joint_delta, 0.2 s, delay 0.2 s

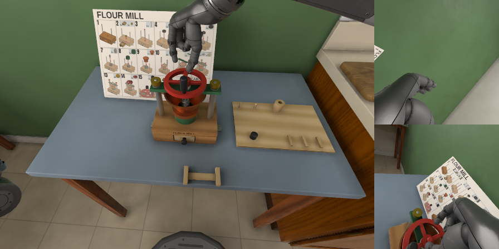R joints 118 24 -90 91 -78 61 -151, 502 42 1056, -12 13 -98, 72 69 0, 22, tips 15 21 124, 16 73 126, 7 43 74, -10 40 66, -21 39 59. L joints -36 50 26 133 -103 -57 -41, 309 441 1122, 0 0 100, -97 -26 0, 96, tips 15 11 123, 21 -104 125, 4 -105 125, -12 -105 122, -28 -103 103. Torso joints 212. Base. Head 4 45. Camera 132 7 1291, 61 4 -79, 6 -100 -1

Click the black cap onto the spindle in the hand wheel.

R511461499510483494556501t500500500m500500500r500500499l500500500 L501500499500500500499500t500500500i500500500m500499500l500500501 B500500500
